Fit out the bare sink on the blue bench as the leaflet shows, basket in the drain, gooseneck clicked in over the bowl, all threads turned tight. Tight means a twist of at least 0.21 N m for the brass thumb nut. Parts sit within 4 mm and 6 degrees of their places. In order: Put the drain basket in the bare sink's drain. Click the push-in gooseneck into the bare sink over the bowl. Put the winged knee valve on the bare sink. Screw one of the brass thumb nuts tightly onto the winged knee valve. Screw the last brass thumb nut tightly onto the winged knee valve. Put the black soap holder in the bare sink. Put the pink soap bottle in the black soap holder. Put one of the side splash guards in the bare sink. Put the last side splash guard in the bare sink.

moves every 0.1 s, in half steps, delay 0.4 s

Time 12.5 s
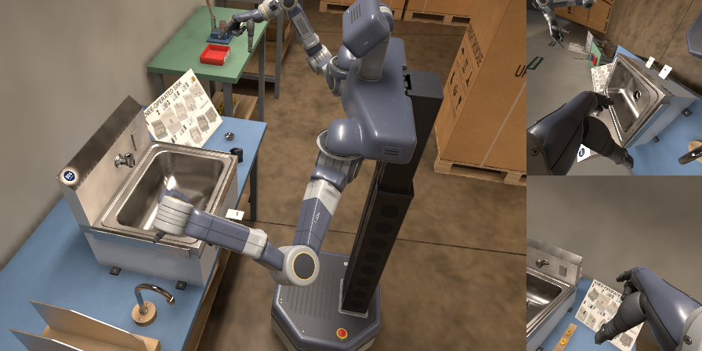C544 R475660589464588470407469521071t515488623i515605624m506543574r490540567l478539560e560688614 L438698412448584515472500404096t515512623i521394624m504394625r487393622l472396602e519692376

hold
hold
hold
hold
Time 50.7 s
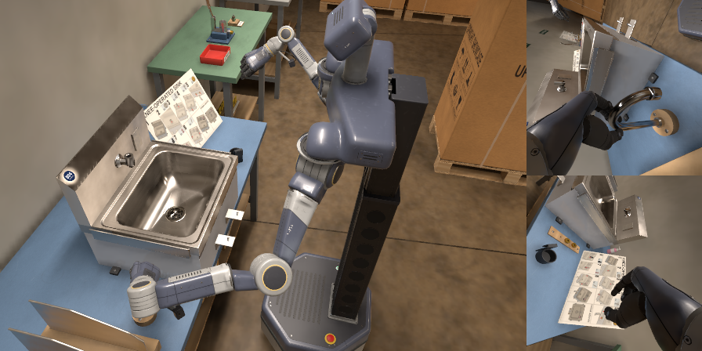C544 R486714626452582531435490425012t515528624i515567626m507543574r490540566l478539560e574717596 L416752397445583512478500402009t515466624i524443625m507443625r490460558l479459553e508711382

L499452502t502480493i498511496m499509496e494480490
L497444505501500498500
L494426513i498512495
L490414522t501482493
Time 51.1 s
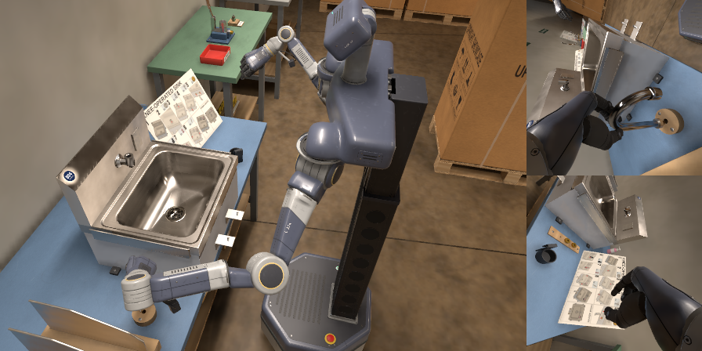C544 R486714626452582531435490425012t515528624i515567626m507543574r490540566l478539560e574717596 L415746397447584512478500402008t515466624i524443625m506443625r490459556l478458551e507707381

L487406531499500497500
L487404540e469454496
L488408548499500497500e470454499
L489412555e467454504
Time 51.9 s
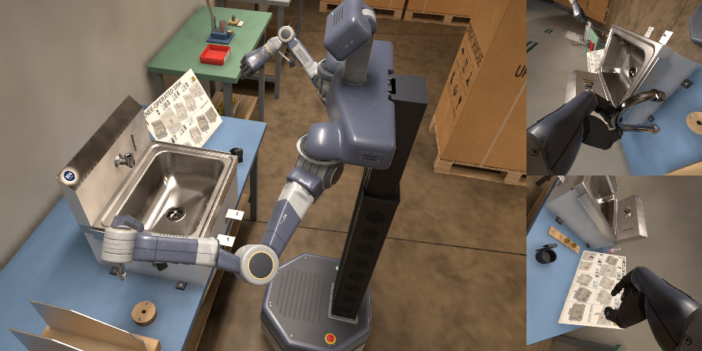C544 R486714626452582531435490425012t515528624i515567626m507543574r490540566l478539560e574717596 L411713407449585511478500403006t516465624i525442626m505445624r490457556l478458551e499693378

L489428577498500499500e460452527
L490432580499500497500e461446530
L491436582
L491438582501500498500
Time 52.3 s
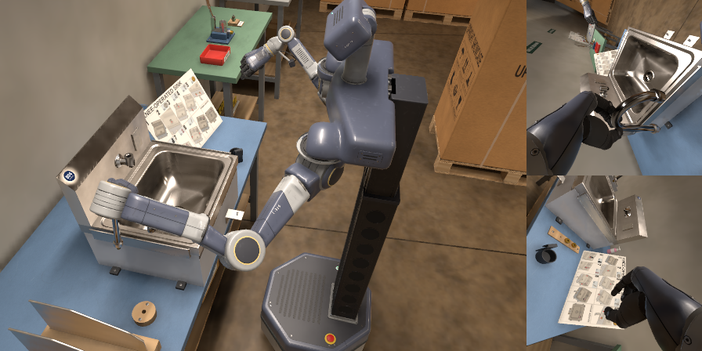C544 R486714626452582531435490425012t515528624i515567626m507543574r490540566l478539560e574717596 L408695422450586511478500402006t516465624i525442626m505445624r490457556l478458551e491684382

L490440584i496513495
L489444586
L490448589498500499500e467450559
L489452590499500497500e470450566
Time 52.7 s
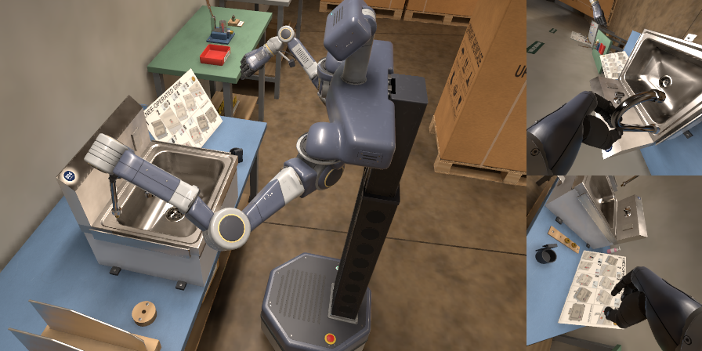C544 R486714626452582531435490425012t515528624i515567626m507543574r490540566l478539560e574717596 L405680440451587511478500403006t516465624i525442626m505445624r490457556l478458551e482673388

L489456592e471456573
L489460592501500498500e475456579
L489468590t500483494m501507497
L488482583499500497500
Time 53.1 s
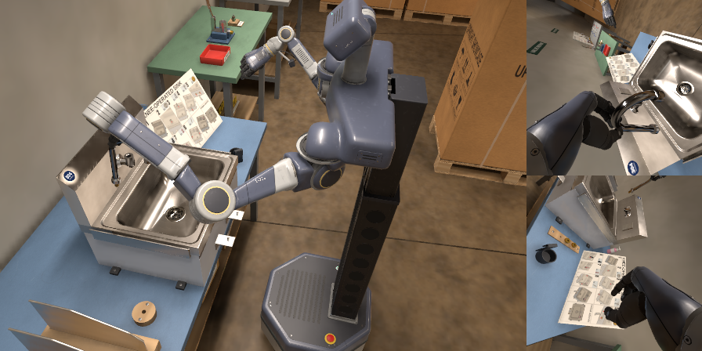C544 R486714626452582531435490425012t515528624i515567626m507543574r490540566l478539560e574717596 L402668459453588510478499403006t516465624i524442626m505445624r490457556l478458551e474663401

L489500564
L493516541
L498528517
L502528501
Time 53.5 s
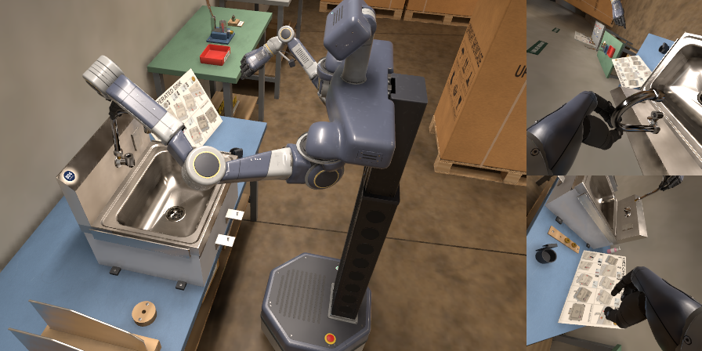C544 R486714626452582531435490425012t515528624i515567626m507543574r490540566l478539560e574717595 L399660480454588510478500403007t516465624i524442626m505445625r490457556l478458551e469654417

L503516495
L504504497
L504498500501500498500
hold
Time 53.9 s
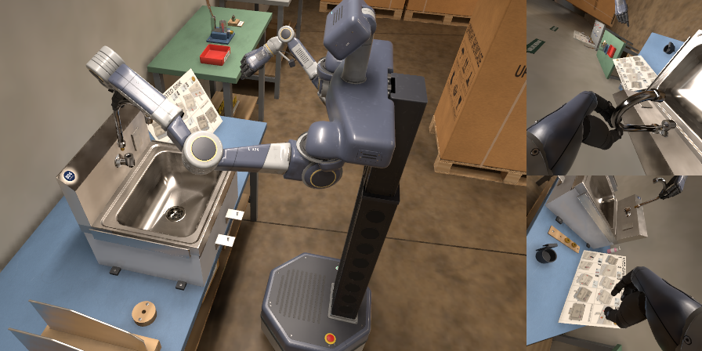C544 R486714627452582530435490425012t515528624i515567626m507543574r490540566l478539560e574717595 L397663492455589510478499403007t516465624i524442626m506444625r490457556l478458551e467654426

hold
L503498495
hold
L503498493t499482493m500507496
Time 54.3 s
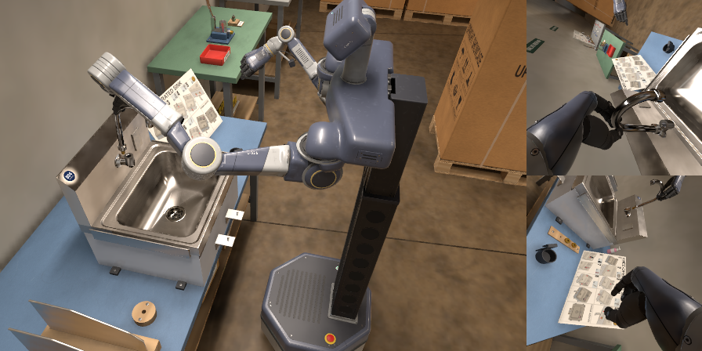C544 R486714626452582531435490425012t515528624i515567626m507543574r490540566l478539560e574717595 L397666491456589510478500403007t516465624i524442626m506444625r490457556l478458551e467656426

L503498493
L503498493
hold
hold
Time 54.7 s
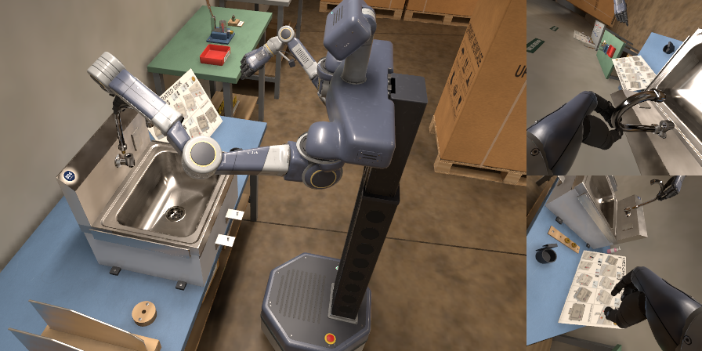C544 R486714626452582531435490425012t515528624i515567626m507543574r490540566l478539560e574717595 L397665491456589510478500403007t516465624i524442626m506444625r490457556l478458551e467655426

hold
L502500496502500496500
L502504496506502492500
L502504496507502490500
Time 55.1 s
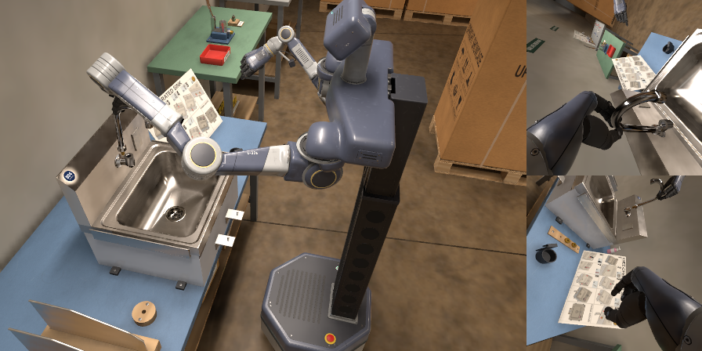C544 R486714626452582531435490425012t515528624i515567626m507543574r490540566l478539560e574717595 L397665490456589510478500403007t515465624i524442626m506444625r490457556l478458551e467656425

L502502496506500492500
L502498496504500495500
hold
L505498498
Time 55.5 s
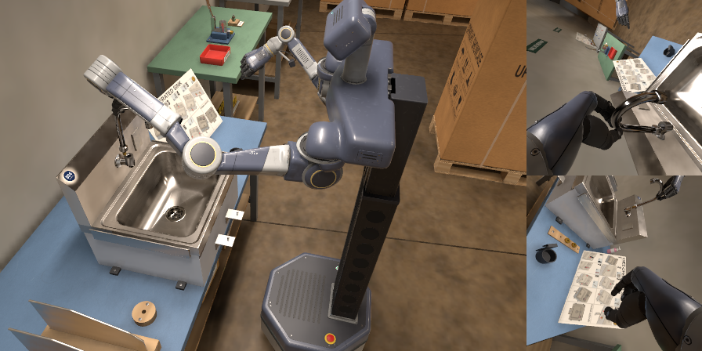C544 R486714626452582531435490425012t515528624i515567626m507543574r490540566l478539560e574717595 L397666490460591513477504403007t515465624i524442626m506444625r490457556l478458551e467656426

hold
Lt500483494i497514494
hold
hold
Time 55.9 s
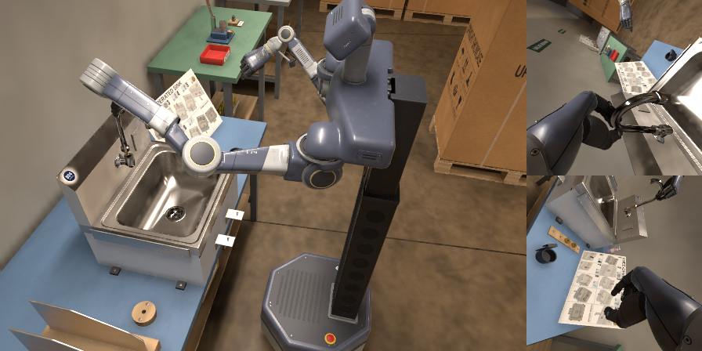C544 R486714626452582531435490425012t515528624i515567626m507543574r490540566l478539560e574717595 L397667490463591515477507403007t515465624i524442626m506444625r490457556l478458551e467656427

hold
hold
L504496500
hold
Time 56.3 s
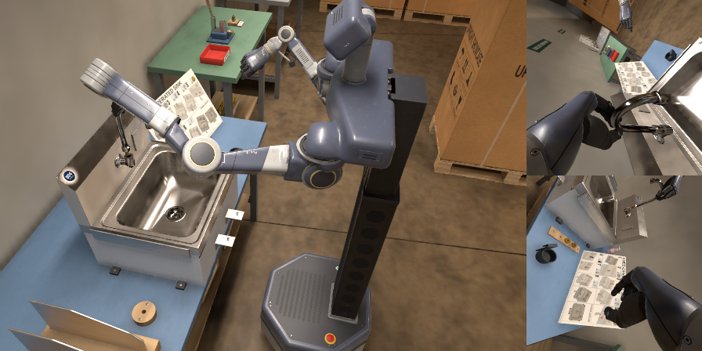C544 R486714626452582531435490425012t515528624i515567626m507543574r490540566l478539560e574717595 L397667490463591515477507403007t515465624i524442625m506444625r490457556l478458551e467656427

L504498497
hold
L504498495500498500500
L504500495500494500500
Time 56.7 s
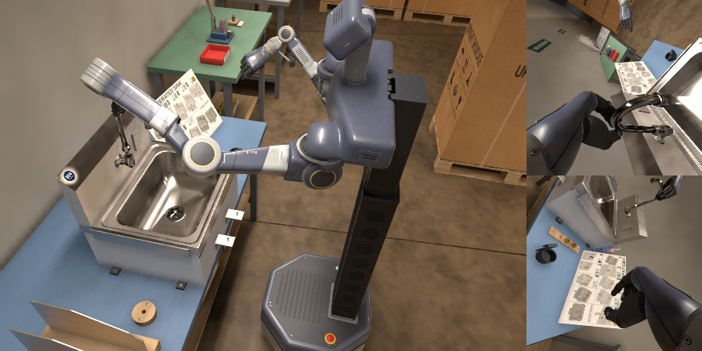C544 R486714626452582531435490425012t515528624i515567626m507543574r490540566l478539560e574717595 L397667491463591515477507403007t514465624i524443625m506444625r490457556l478458551e467656427

L504500495503492499500
L503500495503492499500
L502500496502494501500
hold
L504498497
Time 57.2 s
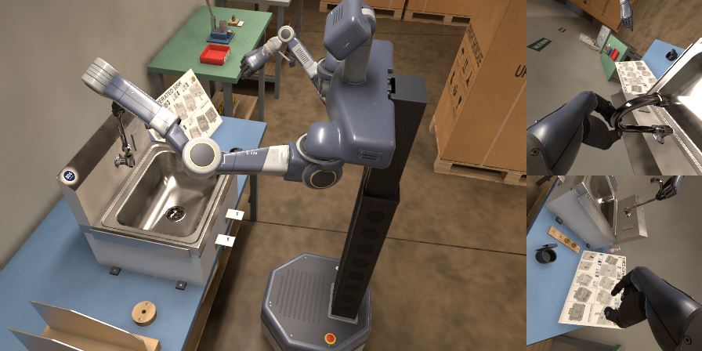C544 R486714626452582531435490425012t515528624i515567626m507543574r490540566l478539560e574717595 L397667491462592514479506402007t514465624i524443625m506444625r490457556l478458551e467657426

hold
hold
L505502498501498498500t502482494e501498498
L505506498e503502495
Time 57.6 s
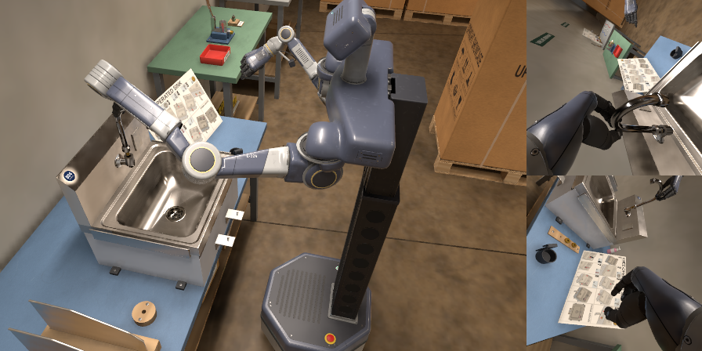C544 R486714626452582531435490425012t515528624i515567626m507543574r490540566l478539560e574717595 L397667490461591514483508402007t514465624i524443625m506444625r490457556l478458551e467658424

L504510495502498501500e500508491
L502510496
L502512496
L504514497
L504512497
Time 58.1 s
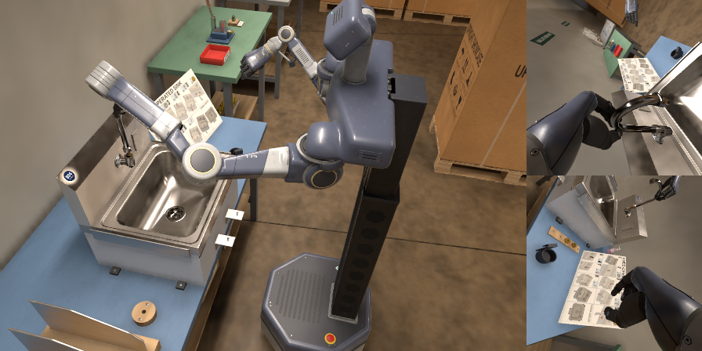C544 R486714626452582531435490425012t515528624i515567626m507543574r490540566l478539560e574717595 L397668490462591514484508402007t515465624i524443625m506444625r490457556l478458551e467658423

L504510497
hold
hold
hold
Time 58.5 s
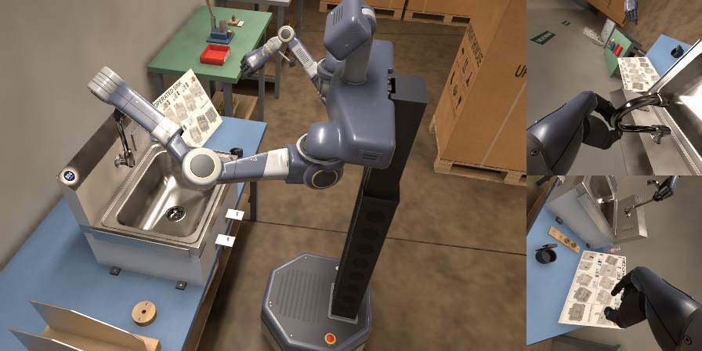C544 R486714626452582531435490425012t515528624i515567626m507543574r490540566l478539560e574717595 L397671490461591514485509402007t515465624i524443625m506444625r490457556l478458551e467661421

Lt503478491i497515494m500510495
Lt503477491i497516494
L504504497
L504510497i497516493
L504512497
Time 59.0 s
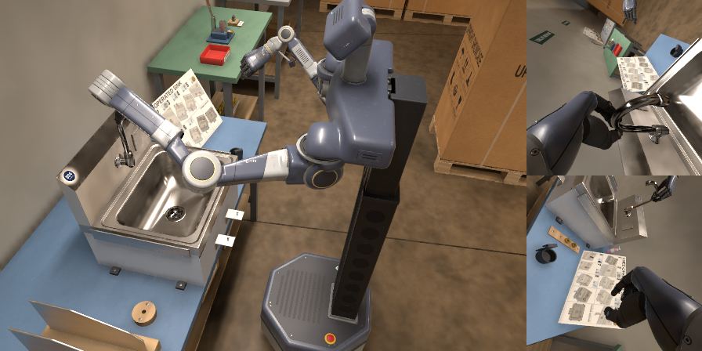C544 R486714626452582531435490425012t515528624i515567626m507543574r490540566l478539560e574717595 L397673490461591514485509402007t515465624i524443625m506444625r490457556l478458551e467662421

L502518496
L498522495
R499500497 L496526494497500496500
L500526496
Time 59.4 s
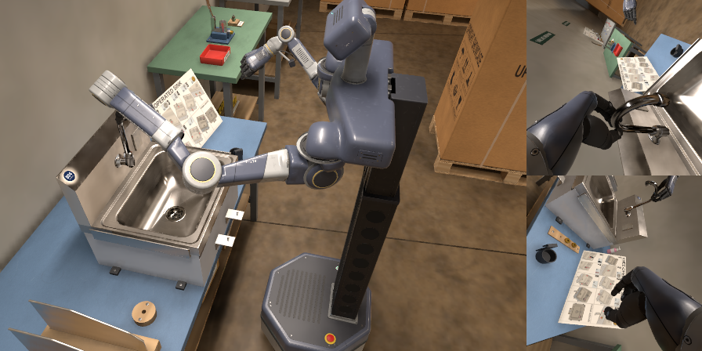C544 R486714626452582531435490425012t515528624i515567626m507543574r490540566l478539560e574717595 L398673490461591515485509402007t515465624i525443626m506444625r490457556l478458551e467663420

Lt504476490i496511496m499511495
hold
hold
L499514497
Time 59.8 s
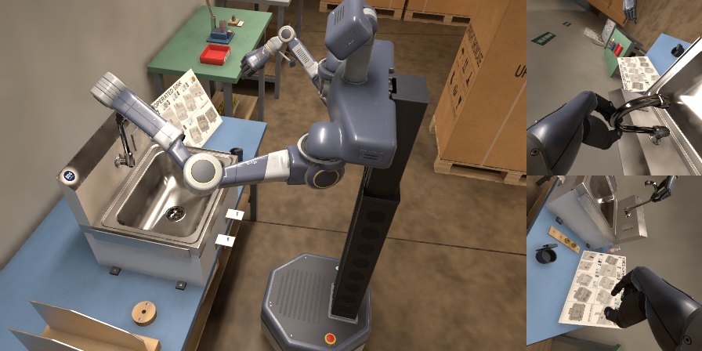C544 R486714626452582530435490425012t515528624i515567626m507543574r490540566l478539560e574717595 L398674491460591515485510402006t514465624i525445625m506444624r490457556l478458551e467664420

L499506497t504479491i497511495m501511495
L499498497t504480492m501510495
L501492498
L504488497t503481493i497511496
L505486498
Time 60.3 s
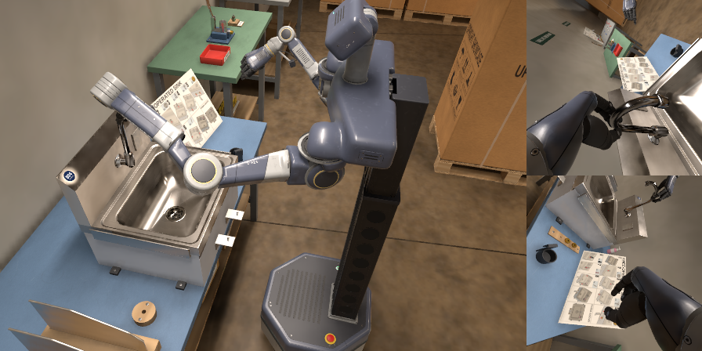C544 R486714626452582531435490425012t515528624i515567626m507543574r490540566l478539560e574717595 L398674490461591515485509402006t513464623i525444625m505443625r490457556l478458551e467664420

hold
hold
L505490498t501486495i497509497m499507497
L505494498t500495499i499503499m500502499
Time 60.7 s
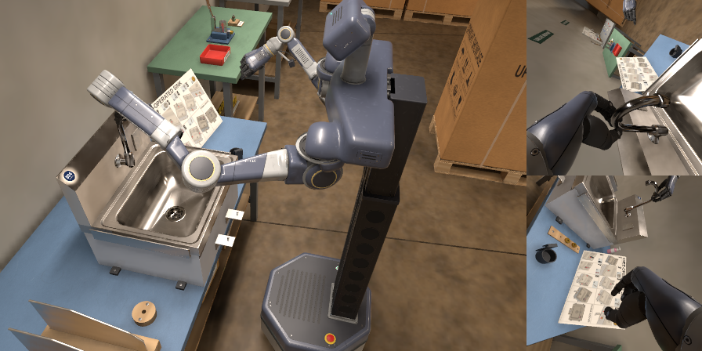C544 R486714626452582531435490425012t515528624i515567626m507543574r490540566l478539560e574717595 L397673490462592514485508402007t515464623i525443626m506443625r490457556l478458551e467662421

Lt500501500i500499500m500499500
Lt500502500i500498500m501497500
Lt500503500i500497500m500496500
L504498497t500503499i500497499m500495500
L504486497t501512500i499487499m500488500r500502504l500501504
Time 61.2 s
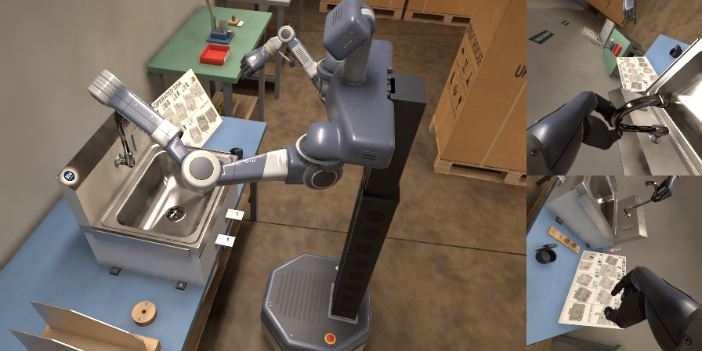C544 R486714626452582531435490425012t515528624i515567626m507543574r490540566l478539560e574717595 L397673490462591514484509402008t515466624i525442626m506443625r490457556l478458551e467662421

L504472495i499487499m500488500r500501504l500501503
L506456496r500502507l501502506
L506448496t500503500i499497500l500500503
L508450497r500500504l500500503e506460516
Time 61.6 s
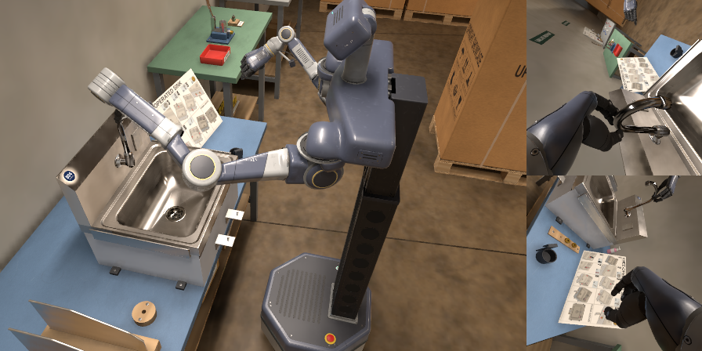C544 R486714626452582531435490425012t515528624i515567626m507543574r490540566l478539560e574717595 L397672490462591514485509402016t515469624i526438626m506438625r490457556l478458551e467662422

L506460496r500500502l500500502
L504476495r500500502
Lr500500502
Lr500500502l501500501
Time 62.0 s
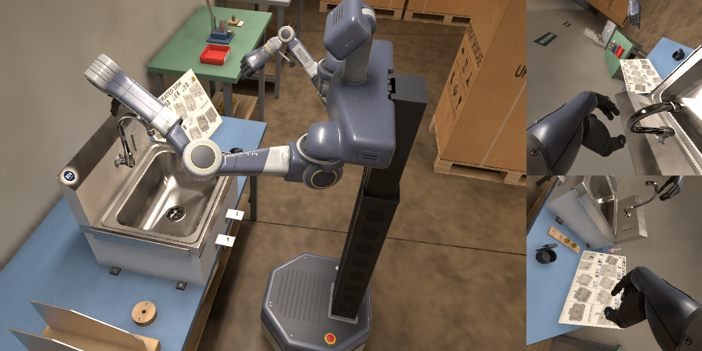C544 R486714626452582531435490425012t515528624i515567626m507543574r490540566l478539560e574717595 L398662490462591514485509402038t515479624i524427625m506427625r490460563l478460556e467656424

hold
hold
Rt500495501i500505501m499500505 Ll500501501
Rt500484502i500518502m498505523
Rt500470501i502529500m497528544
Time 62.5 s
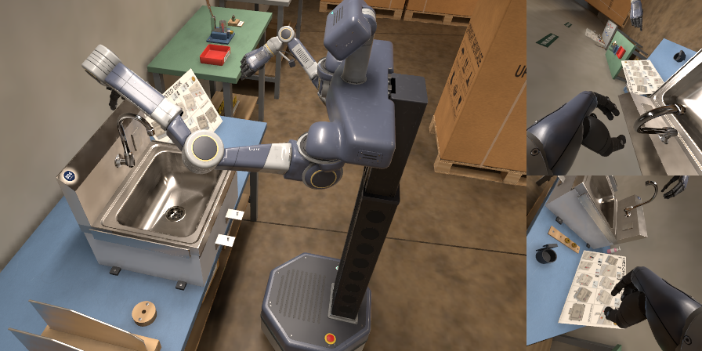C544 R486714626452582531435490425012t515528624i515567626m507543574r490540566l478539560e574717595 L398658490462591514485509402037t515479624i524427625m506427625r490459566l478460559e468651426

Rt500466498i506530498m500552544
Rt500474497i505520497m502553528
Ri506511498m501538509
Rm501519501
hold
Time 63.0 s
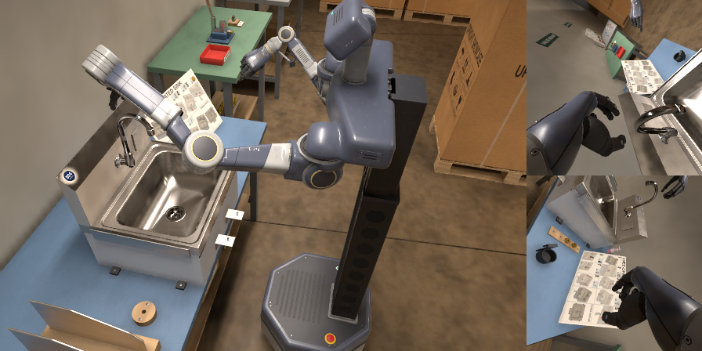C544 R486714626452582531435490425037t515513626i516584628m505547597r490540566l478539560e574717595 L398658490462591514485509402037t515479624i524427625m506427625r490459566l478461560e468651426

hold
hold
Ri500502499
hold
